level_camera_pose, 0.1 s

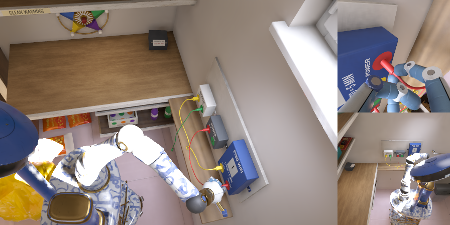R 359 1165 341, 59 68 44, -78 61 11, 16, tips 0 28 103, 9 4 141, -9 5 141. Base. Camera 2236, 10 85 51, 99 -11 0
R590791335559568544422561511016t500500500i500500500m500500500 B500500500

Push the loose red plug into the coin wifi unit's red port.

R591791336559568544422561512001i489495493m511496494
